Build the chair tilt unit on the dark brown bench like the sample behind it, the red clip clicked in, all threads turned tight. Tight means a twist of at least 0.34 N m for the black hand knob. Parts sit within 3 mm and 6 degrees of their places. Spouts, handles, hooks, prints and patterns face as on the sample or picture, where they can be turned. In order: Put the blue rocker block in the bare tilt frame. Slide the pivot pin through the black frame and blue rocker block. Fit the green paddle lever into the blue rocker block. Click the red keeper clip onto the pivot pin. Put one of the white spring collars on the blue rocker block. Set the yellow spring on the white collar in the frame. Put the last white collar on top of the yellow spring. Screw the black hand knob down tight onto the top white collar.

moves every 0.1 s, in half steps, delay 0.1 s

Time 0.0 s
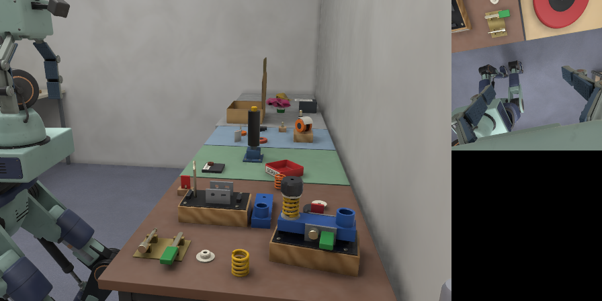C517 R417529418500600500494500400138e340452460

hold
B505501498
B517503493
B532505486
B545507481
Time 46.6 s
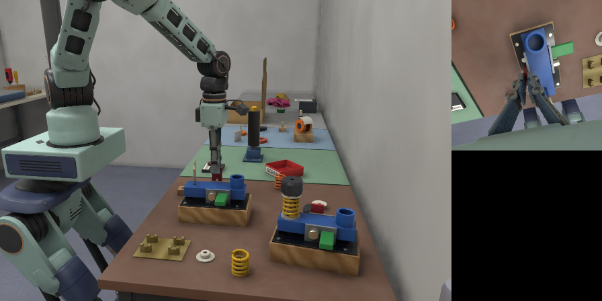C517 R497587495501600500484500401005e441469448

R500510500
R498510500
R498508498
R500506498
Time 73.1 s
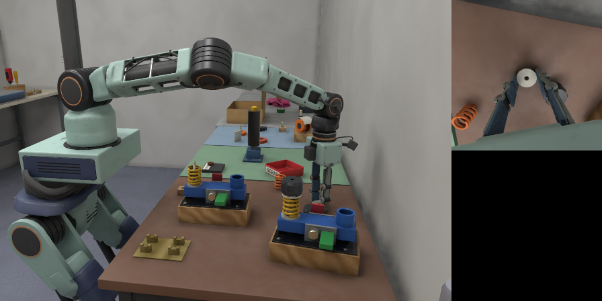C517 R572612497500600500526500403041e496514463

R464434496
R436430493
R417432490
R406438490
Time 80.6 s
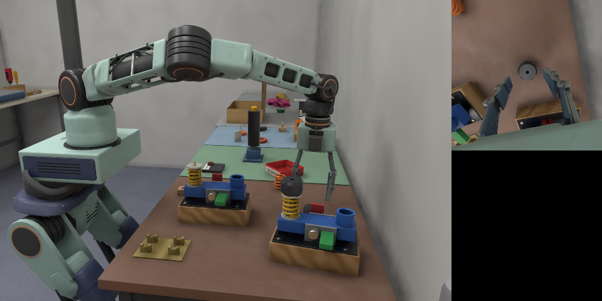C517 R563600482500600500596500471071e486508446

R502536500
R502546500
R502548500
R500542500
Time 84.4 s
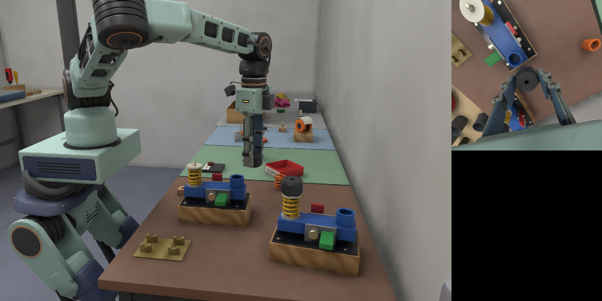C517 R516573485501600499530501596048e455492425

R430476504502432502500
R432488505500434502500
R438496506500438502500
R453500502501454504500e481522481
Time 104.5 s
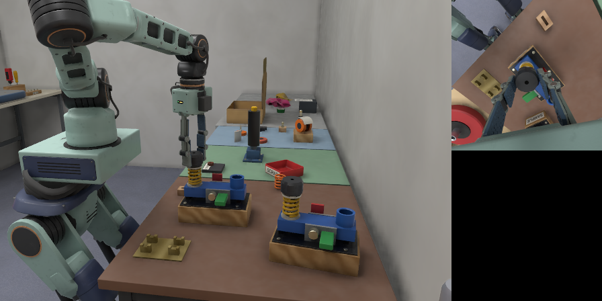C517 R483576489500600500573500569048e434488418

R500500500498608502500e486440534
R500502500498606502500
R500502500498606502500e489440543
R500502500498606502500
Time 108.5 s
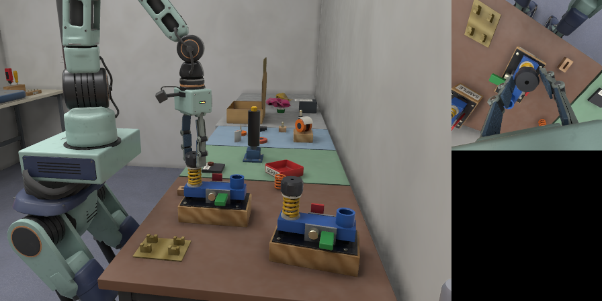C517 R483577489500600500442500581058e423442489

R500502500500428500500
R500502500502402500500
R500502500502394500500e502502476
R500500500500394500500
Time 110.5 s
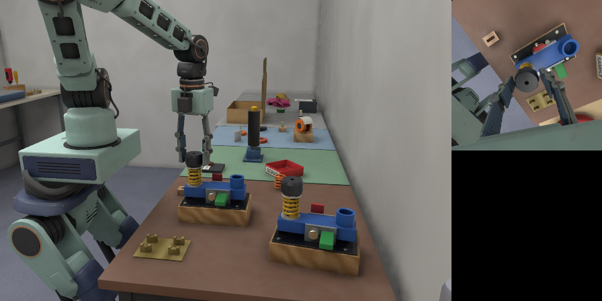C517 R483577489500600500598500478058e430474427

R500500500500394500500
R500500500500394500500e520556465
R500500500500392500500
R500500500500394500500e521556473
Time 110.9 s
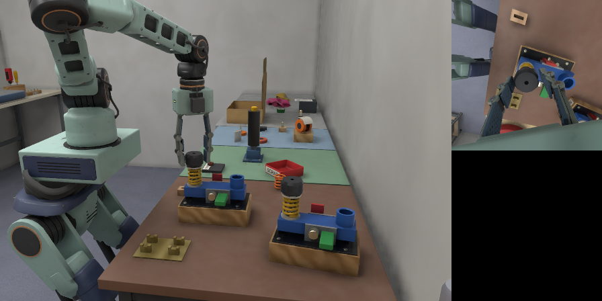C517 R483577489499600500583500555058e434487419

R500500500500394500500
R500500500500420500500e515542484
R500500500500460500500
hold
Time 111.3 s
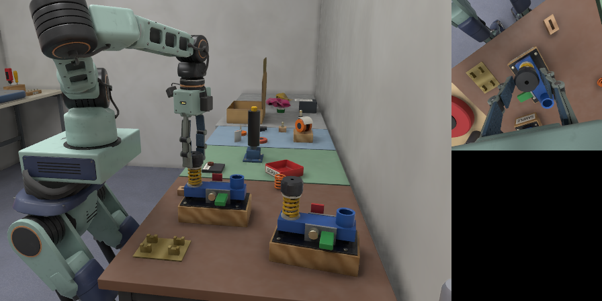C517 R483577489499600500540500592058e437496415

hold
R500500500500502500486
hold
hold
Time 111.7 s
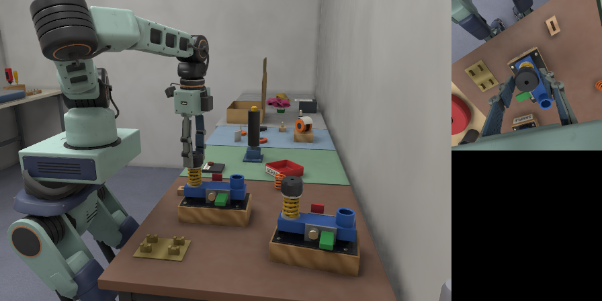C517 R483577489499600500540500592049e437496415

hold
hold
R500500500500500500494
R500500500500524500500
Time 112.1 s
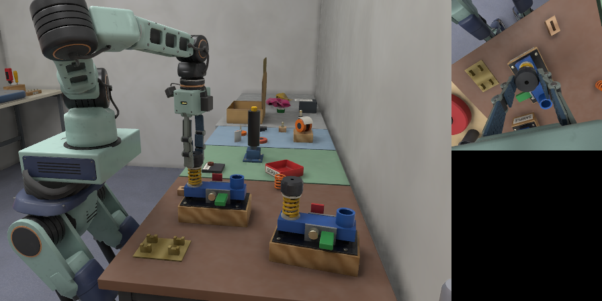C517 R483577489499600500540500592048e437496415

R500500500500566500500e489466514
R500500500500596500500
R500500502498606500500e485444528
R500500502498606500500
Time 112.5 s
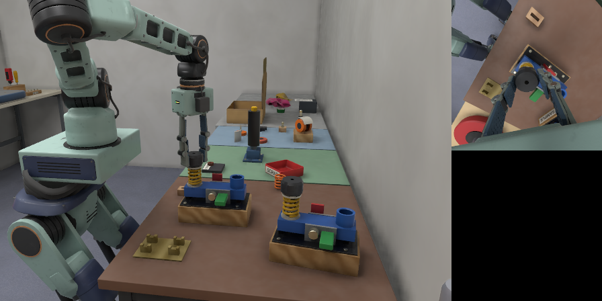C517 R483577489500600500586500551048e433486419

R500500502500608502500e486442534
R500502502500608502500
R500502502498606502500e489442543
R500502502498604502500
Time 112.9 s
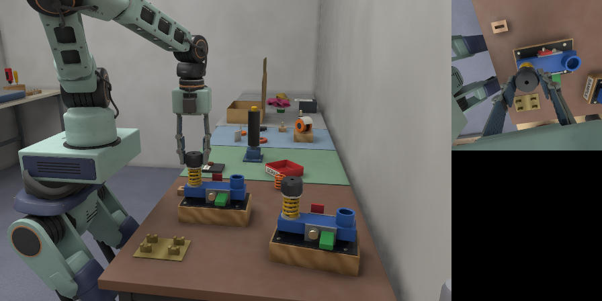C517 R483577489500600500593500464048e429474427

R500502502500606502500
R500502500500608502500e488444557
R500502500500606502500
R500502500500608502500e493448566
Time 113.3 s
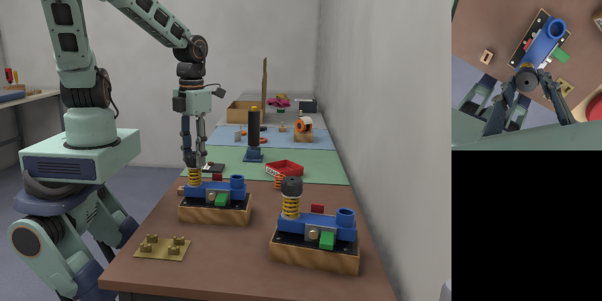C517 R483577489500600500547500412048e426461440

R502502500500606502500
R502502500500604502500
R500502500500606502500e493460576
R500502500500606500500
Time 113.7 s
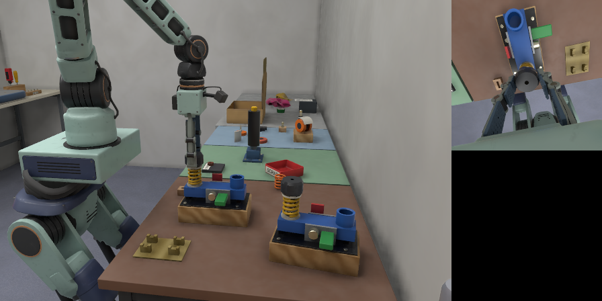C517 R483577489499600500460500408048e424451456

R500502500500606500500
R500502500500608500500e499472579
R500502500498608500500
R500502500498606500500
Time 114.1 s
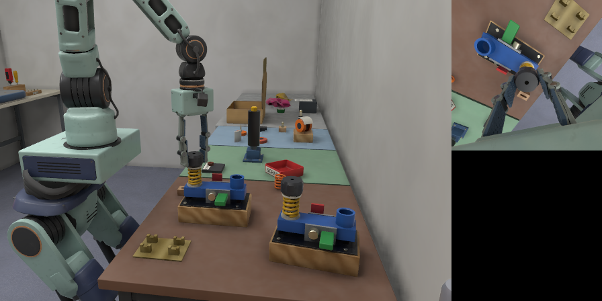C517 R483577489500600501406500466048e423444474

R500502500498604502500
R500502500498604502500
R500502500498606502500
R500502500498608502500
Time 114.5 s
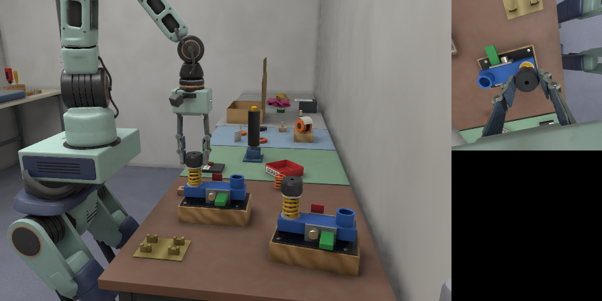C517 R483577489500600501406500535048e424442486

R500502500498604502500
R500502500500580502500
R500502500500538502500
hold
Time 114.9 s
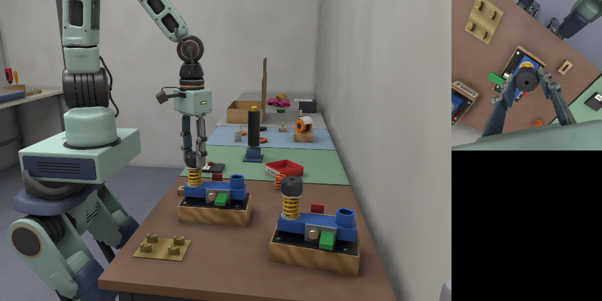C517 R483577489500600500441500581048e424442488

hold
R500500500500500500500
hold
hold
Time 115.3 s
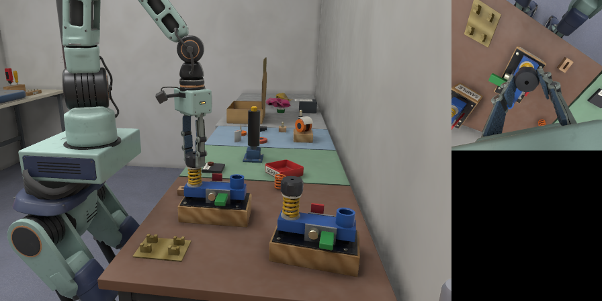C517 R483577489500600500442500581048e424442489

hold
R500500500500500500500
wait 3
R500500500500500500510
hold
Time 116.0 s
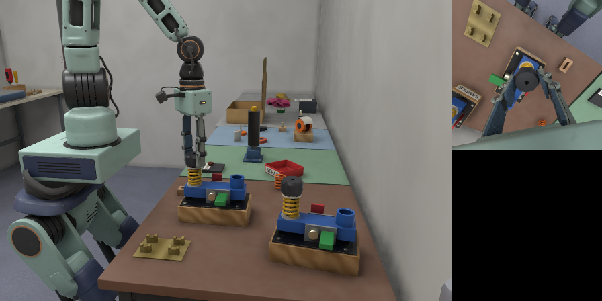C517 R483577489500600500442500581048e424442488

hold
hold
hold
R500500500500468500500
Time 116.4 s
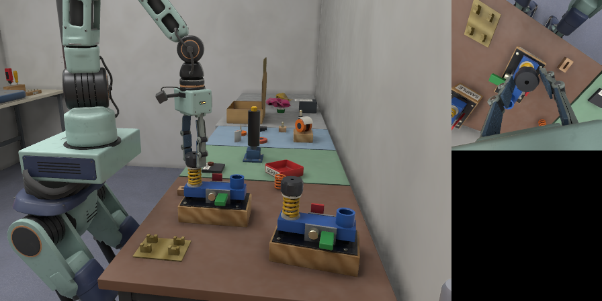C517 R483577489500600500442500581058e424442488

R500502500500424502500
R498502500502400502500
R500500498502396500500e499502480
R500500500500392498500
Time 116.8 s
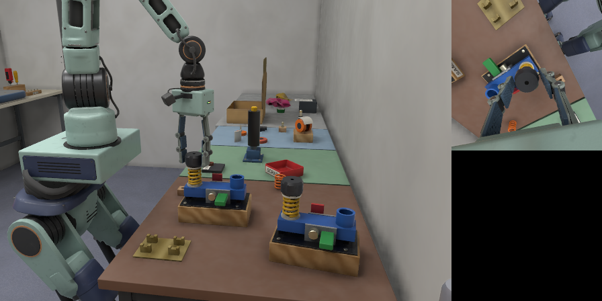C517 R483577489499600500402499518058e424443484

R500500502500394500500
R500500500502396500500
R500500498502394500500
R498500500500392500500e502522419
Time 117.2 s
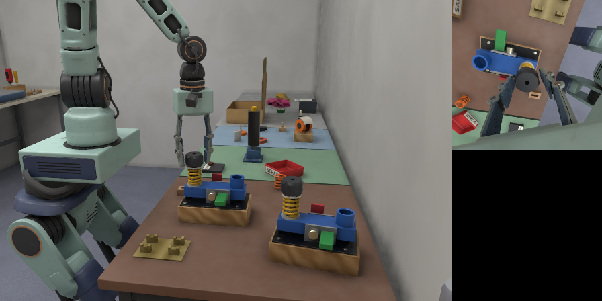C517 R483577489499600500413500450058e424445472

R500500500500392500500
R500500500502396500500
R500500500502396500500e506538420
R500500500500394500500
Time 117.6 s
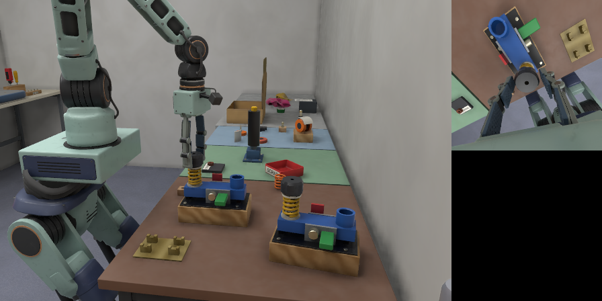C517 R483577489499600500487500401058e424452454

R500500500500394500500e511548423
R500500502500396500500
R500502500500396500500e516554432
R500502500500392500500
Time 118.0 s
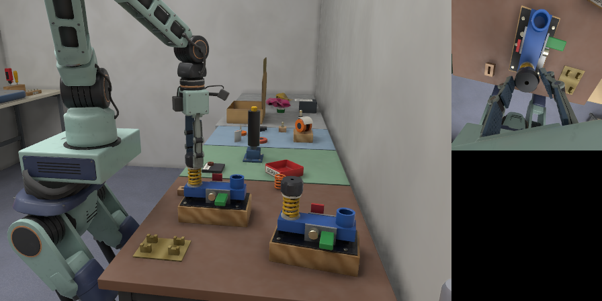C517 R483577489499600500553500415058e427463438

R500500500502394500500
R500500500500394500500e517558446
R500500500500394500500
R500500500500394500500e520558457
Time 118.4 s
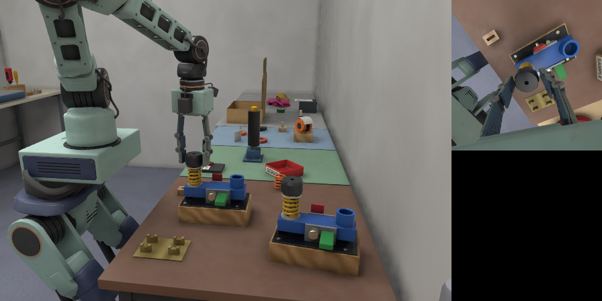C517 R483577489499600500598501480058e431476426

R500500500500394500500
R500500500500394500500e518558467
R500500500500394500500
R500500500500396500500e518556475
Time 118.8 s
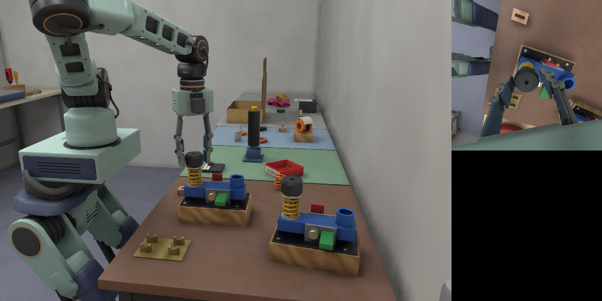C517 R483577489499600500582500557058e434488418

R500500502500396500500
R500502500500422500500e510522491
R500500500500464500500
hold
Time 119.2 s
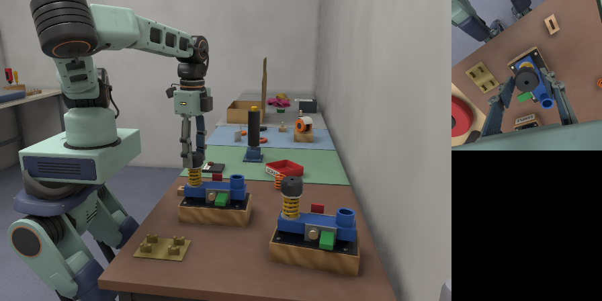C517 R483577489499600500539500592058e437495416

R500500500500502500486
R500500500500502500500
hold
hold
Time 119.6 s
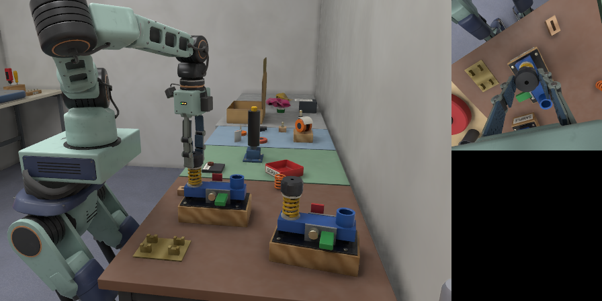C517 R483577489499600500540500592049e437494416

hold
R500500500500500500494
hold
R500500500500528500500
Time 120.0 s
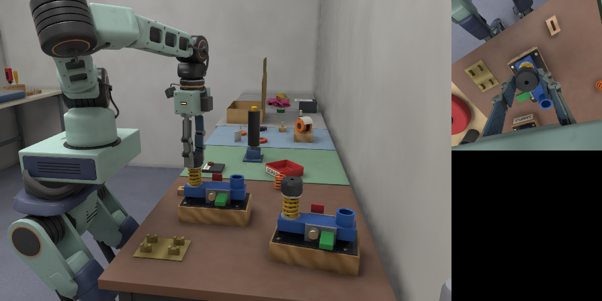C517 R483577489499600500540500592048e437494416

R500500500500572500500
R500502500500598500500e484448524
R500502500500606500500
R500502502500606500500e484446532
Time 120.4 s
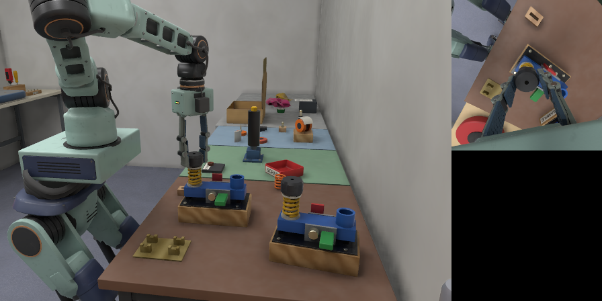C517 R483577489500600500587500548048e433484420

R500502502500606500500
R500502502500606502500e487444540
R500502502500604502500
R500502502500608502500e487444551
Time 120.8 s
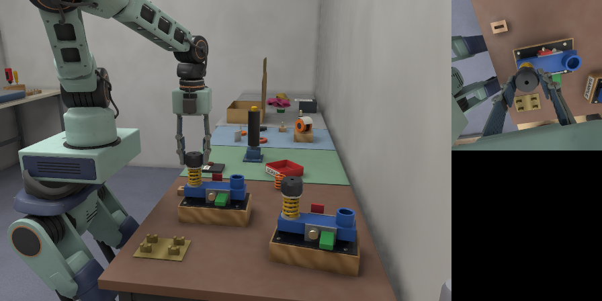C517 R483577489500600500596500471048e429471429

R500502502498606502500
R500502502500606502500e492446559
R500502500500606502500
R500502500500604502500e493452568
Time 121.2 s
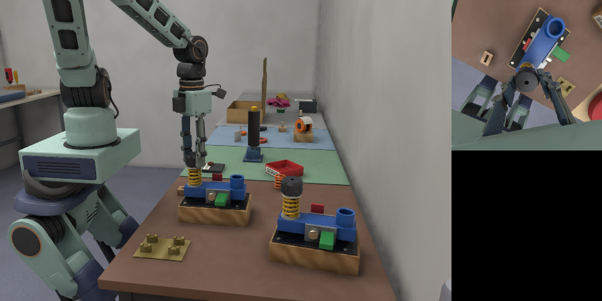C517 R483577489500600500545500411048e426459442

R500502500500606502500
R500502500500608502500
R500502500500606502500e497462577
R500502500500606502500
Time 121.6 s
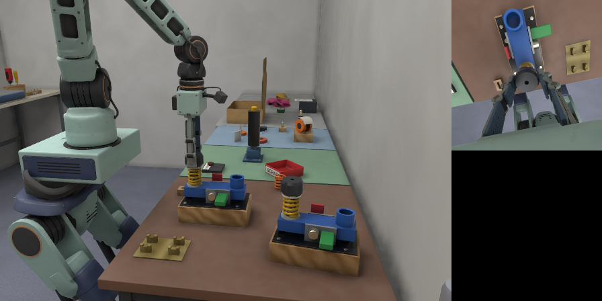C517 R483577489499600500458500409048e424449459

R500502500500606500500
R500502500498608500500e499476577
R500502500498606502500
R500500500500486500500
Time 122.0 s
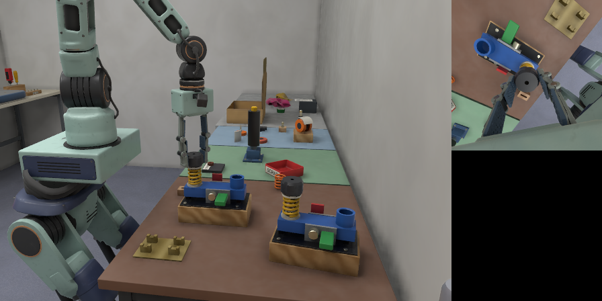C517 R483577489499600501410500456048e424444474

hold
hold
hold
hold
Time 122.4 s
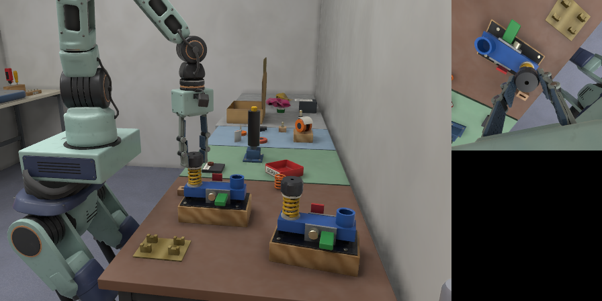C517 R483577489499600500422500437048e423445471

R500500500500506500500
R500500500500516500500
R500500500500516500500
hold
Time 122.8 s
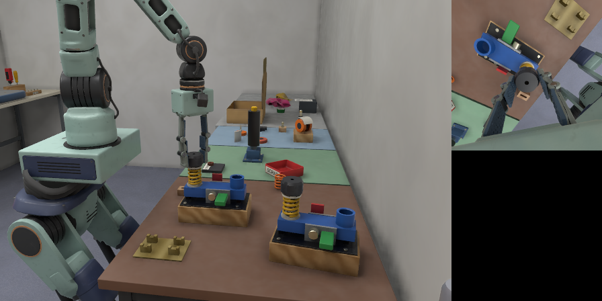C517 R483577489499600500419500441048e424445472

hold
R500500500500506500514
hold
hold
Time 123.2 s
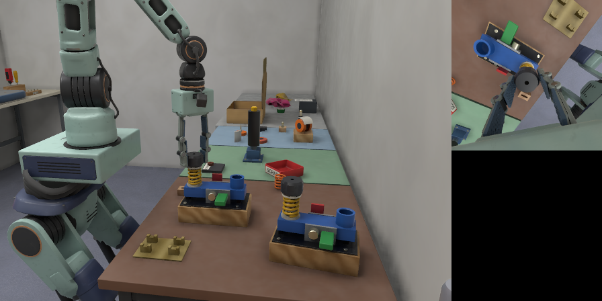C517 R483577489499600500418500442060e424445473

hold
hold
hold
R500484500
R500462500
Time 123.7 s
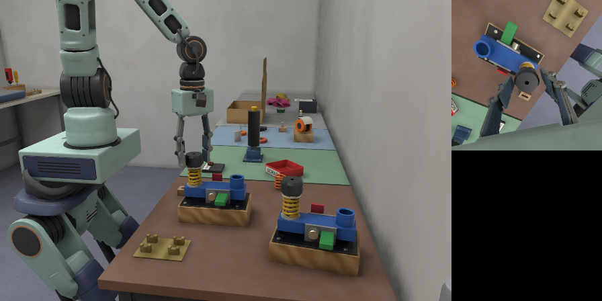C517 R483577489499600500418500443062e422444473

R504440499e453502480
R511426498e452510457
R525426494e473508469
R538438494e499502494
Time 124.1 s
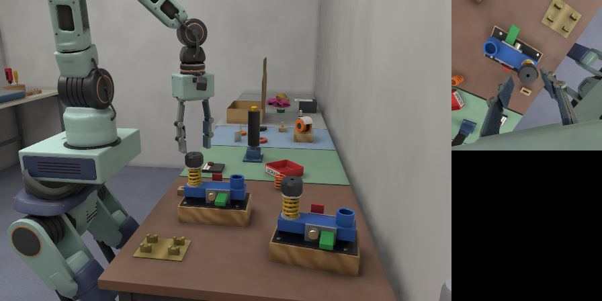C517 R485561488500600500418500443062e413445468

R537458496
R527476496
R514488500
R504496501500500500500
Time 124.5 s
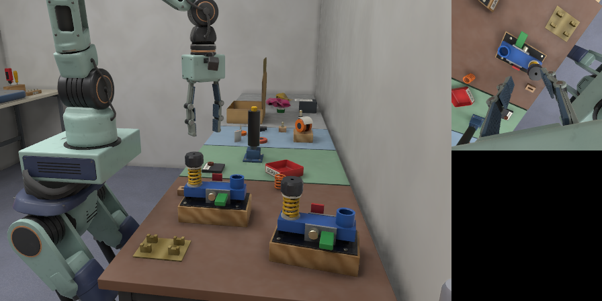C517 R491555487499600500418500443062e416445470

hold
hold
hold
hold
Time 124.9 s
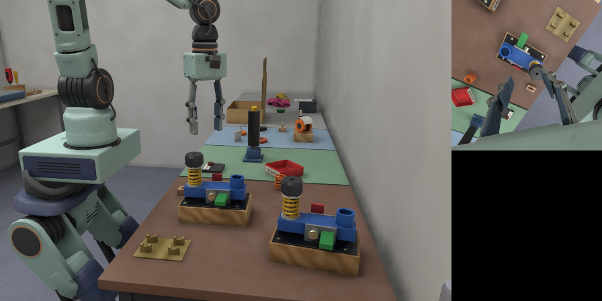C517 R491555487499600501418500443062e415445470

hold
hold
hold
hold
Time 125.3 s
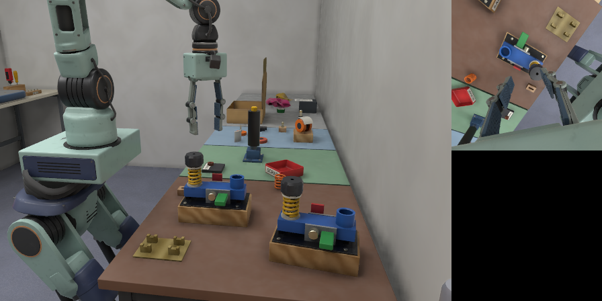C517 R491555487499600501418500443062e415445470

hold
hold
hold
hold
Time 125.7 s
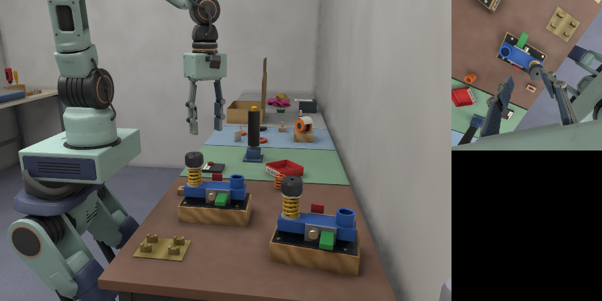C517 R491555487499600501418500443062e415445470

done
